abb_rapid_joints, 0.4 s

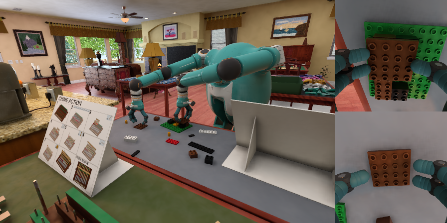R joints 75 33 -57 51 71 -86 95, 601 -194 32, 0 0 -100, 42 -91 0, 54, tips 0 -36 134, 12 35 135, -12 35 135. L joints 92 25 -88 96 -95 74 103, 375 -44 46, -2 -1 -100, 97 22 -2, 50, tips 0 33 132, 12 -34 135, -12 -34 135. Torso joints 481. Base. Camera 938 722 436, -48 -81 -33, -85 52 -4
T_ROB_R: MoveAbsJ [75.1,32.8,-57.1,50.7,71.1,-85.7,95.2], vmax, fine, tool0;
T_ROB_R: g_MoveTo 54.4;
T_ROB_R: Set_thumb [0.0,-36.4,134.1];
T_ROB_R: Set_index [11.5,35.0,135.1];
T_ROB_R: Set_middle [-11.5,35.2,135.4];
T_ROB_L: MoveAbsJ [92.0,24.8,-87.8,95.9,-95.3,74.4,103.3], vmax, fine, tool0;
T_ROB_L: g_MoveTo 50.2;
T_ROB_L: Set_thumb [0.0,33.3,131.8];
T_ROB_L: Set_index [11.5,-34.0,135.2];
T_ROB_L: Set_middle [-11.5,-34.1,135.2];
Set_torso [480.8];
Set_base [0.0,0.0,0.0];

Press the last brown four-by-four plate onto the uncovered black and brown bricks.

T_ROB_R: MoveAbsJ [73.3,32.3,-57.3,50.6,70.2,-84.0,94.7], vmax, fine, tool0;
T_ROB_R: g_MoveTo 54.8;
T_ROB_R: Set_thumb [0.0,-36.5,134.0];
T_ROB_R: Set_index [11.5,35.3,135.2];
T_ROB_R: Set_middle [-11.5,35.5,135.5];
T_ROB_L: g_MoveTo 35.3;
T_ROB_L: Set_thumb [0.0,30.3,130.8];
T_ROB_L: Set_index [11.5,-31.0,134.5];
T_ROB_L: Set_middle [-11.5,-31.1,134.5];
